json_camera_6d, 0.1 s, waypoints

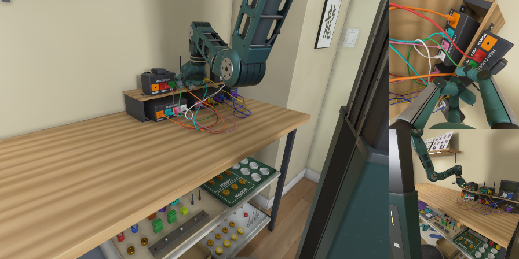R -42 -178 890, -37 33 87, -34 -92 21, 20, tips 0 29 106, 11 6 150, -11 6 150. Base. Camera 370, 1 -91 -42
{"arm": {"position": [-0.042, -0.178, 0.890], "rotation": [-0.868, 0.214, -0.448, -0.335, -0.918, 0.211], "gripper": 0.020, "thumb": [0.000, 0.029, 0.106], "index": [0.011, 0.006, 0.150], "middle": [-0.011, 0.006, 0.150]}, "base": [0.000, 0.000, 0.000]}

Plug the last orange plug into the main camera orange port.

{"arm": {"position": [-0.104, -0.174, 0.884], "rotation": [-0.789, 0.260, -0.557, -0.421, -0.889, 0.182], "gripper": 0.005, "thumb": [0.000, 0.030, 0.106], "index": [-0.007, -0.004, 0.138], "middle": [0.006, -0.003, 0.139]}, "base": [0.000, 0.000, 0.000]}
